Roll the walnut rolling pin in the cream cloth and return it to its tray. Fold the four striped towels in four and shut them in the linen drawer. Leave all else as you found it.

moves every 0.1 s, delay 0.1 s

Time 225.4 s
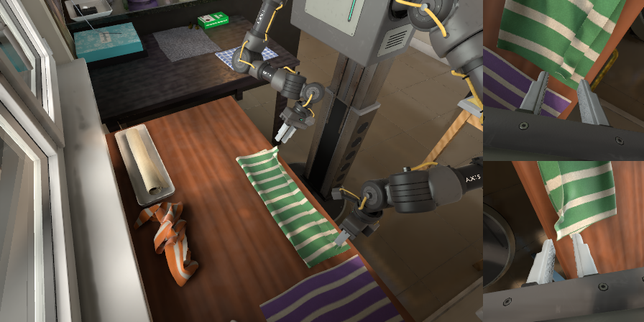C549 R538684435451583473422444471025e507637501 L574686334483598494576517563040e645599335

R500506500505494501500 L497506498500511494500
R499506499503496501500 L498507499499510495500
R497507498 L499507499499508496500
R495508498 L500508500500504497500
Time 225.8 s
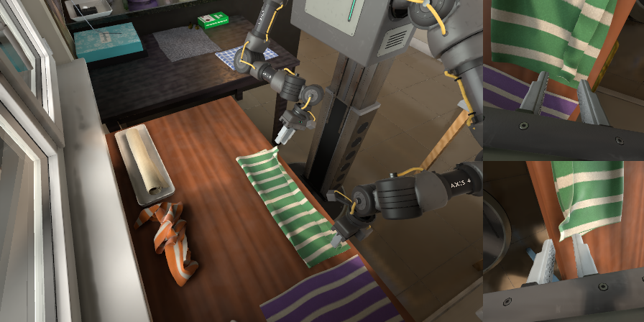C549 R538687435452584474426446460025e508638502 L572688334490599496586511550040e638603335

R495510498 L499508500
R494511497 L500509500
R494511497 L501510500
R494510497 L500511500
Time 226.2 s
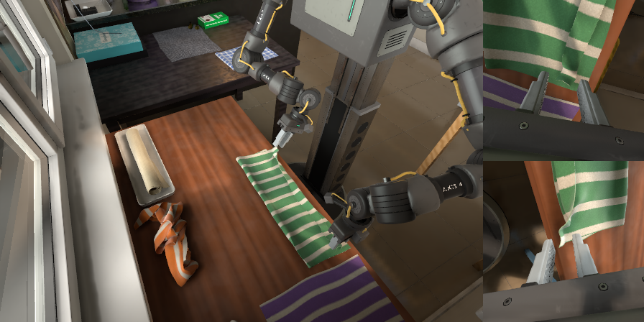C549 R536691434452584474426445460025e507637501 L572692333492600496588509547040e636605336

R494508497 L500510500
R495506497 L499508500
R497504499 L500505500
R499502500
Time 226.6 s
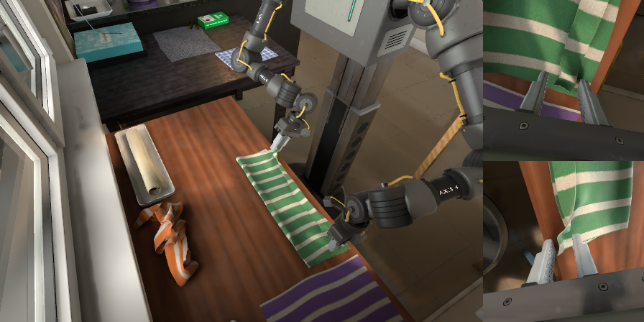C549 R533694433452584474426445460025e505636500 L572696333492600496588509547040e636607337

hold
R500500500
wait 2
L500501501501500498500
L500501501502501496500
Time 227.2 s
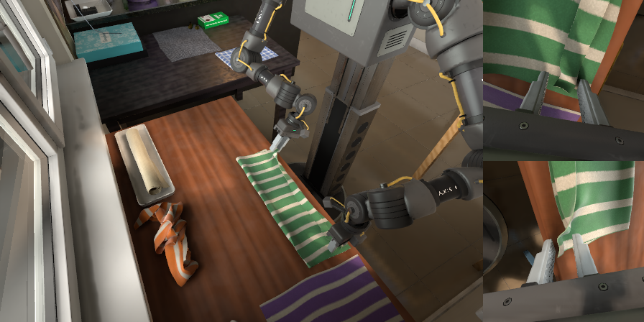C549 R533695433452584474426446460025e505636500 L572696333492600496588509547040e636607337

L499501501502501494500
R501500500 L499501500502500494495e483501496
L500501501
R501500501 L502500501501500498491
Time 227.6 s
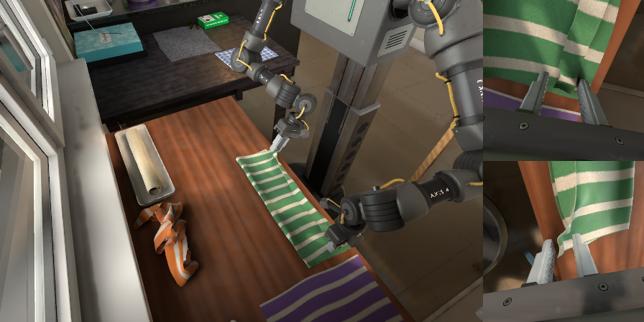C549 R533695433452584474426446460025e505636500 L572697334499600499588502547039e630608336

L503500502
R501500501500501500495 L502499501500500500493
L502500501
R500500500500500500491 L502500501500500500496
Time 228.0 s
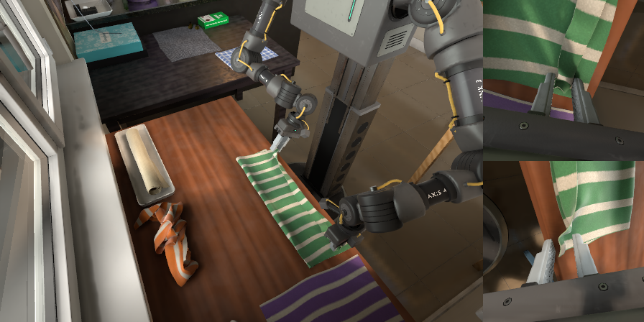C549 R533695433452584474426445460025e506636500 L573697334500600500588500547023e630608336

L503500502
R500500500500500500496 L503500502500500500495
R501500501 L503500502
R501500501500500500497 L502500501500500500495
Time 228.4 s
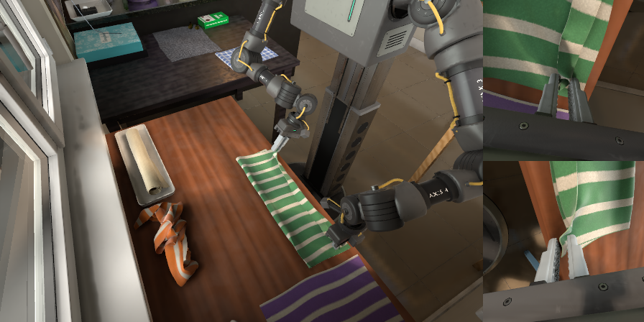C549 R533695433452584474426446460012e506636500 L574697335500600500588500547014e631607336

L502499501
R500500500500500500497 L502500501500500500497
L502500502
R501500500500500500495 L503501502
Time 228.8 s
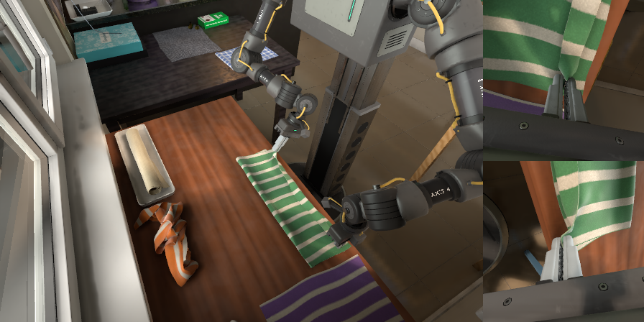C549 R534695433452584474426446460002e506636500 L575697335500600499588500547004e632607336

L503501502
L503501501
L502501501
hold
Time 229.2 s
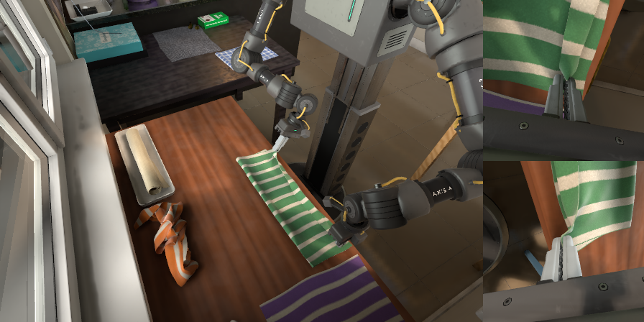C549 R534695433452584474426445460002e506636500 L576697335500600499588500547004e633607336

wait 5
R497498501 L500499499499500502500
R494496503 L500497498498500504500
R489493504 L499493495498500505500
R486490504 L498490493497500506500
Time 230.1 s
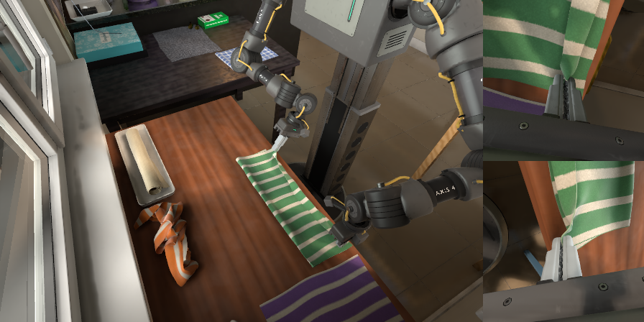C549 R533694433452584474426446460002e505636501 L576696335498600498588503547003e635606336

R484488502 L497487493497500507500
R485488500 L495487494497500507500
R486487497499500500500 L493486495497500506500
R485487495 L492486495497500505500
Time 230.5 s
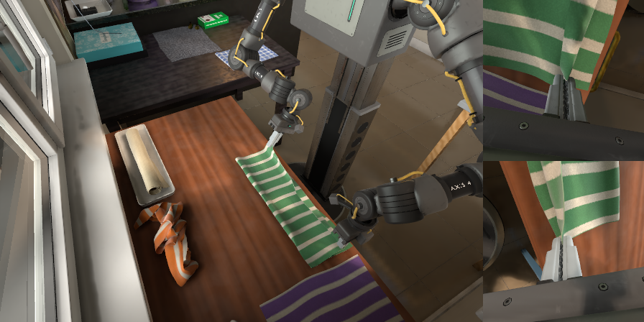C549 R528690434452584474426446460002e502636505 L575692333490599495588511547003e640601335

R483485493 L490485494497499505500
R482484491500500501500 L489484493498500505500
R481483491 L487483493498500505500
R480483490499500502500 L486482492497500504500
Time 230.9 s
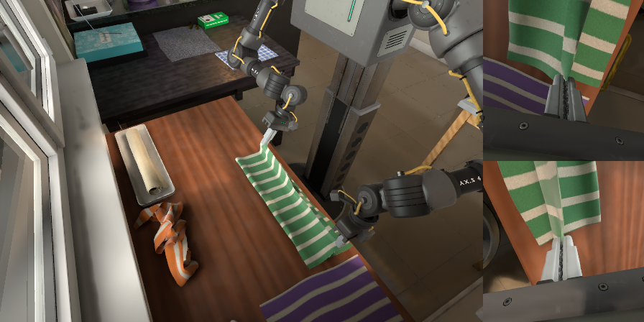C549 R521684431452584474426446460002e502636508 L571686330482598491586520546003e642598334

R479483489 L485482492497500504500
R479483488499500502500 L485483492498500504500
R479483489 L485484492498500504500
R480483490 L485484492498500504500
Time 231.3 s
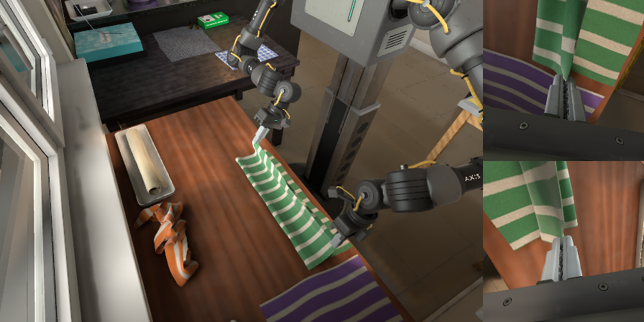C549 R512677427451583473427444461002e501635508 L565679327476596487585527546003e641596332

R481484490 L485484492498500503500
R481485490 L484484491
R480484490500500500500 L483484491499500501500
R480484490 L483484491
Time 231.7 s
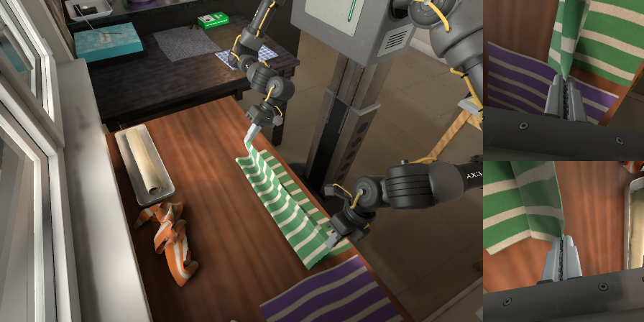C549 R506672423451583473427444461002e502636508 L560673324472595485584531545003e638595331

R481485490501500499500 L484486491500500501500
R481487490 L484487491500500501500
R481490490501501499500 L484490491499500501500
R481493490 L483493491
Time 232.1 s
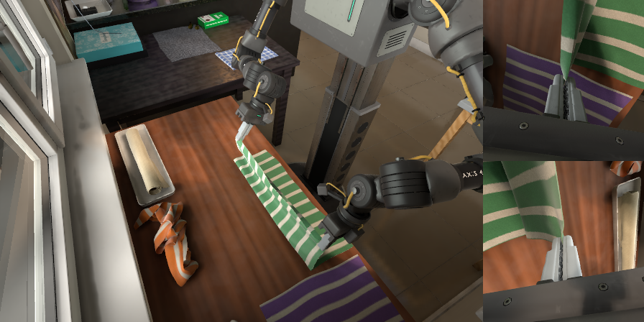C549 R498666419452584473427445460002e505637506 L553667321471595485583532545003e633595329

R480499490501500498500 L483499492e483502498
R479504490501500498500 L481504491500500499500e480500496
R479510490502500497500 L481508490501500498500
R479513490502500497500 L481511490501500498500
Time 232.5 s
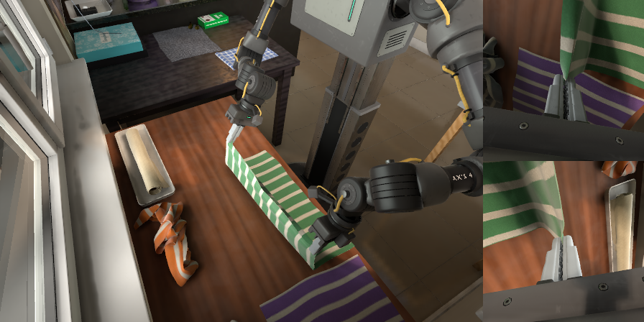C549 R489664414454585475425448460002e507637502 L545666317471594485583533545003e626596328

R480514490502500496500 L482512490501500498500
R483514491502500496500 L484512491501500498500
R487511493502500496500 L488510494501500498500
R492507496502500496500 L493506497500499498500
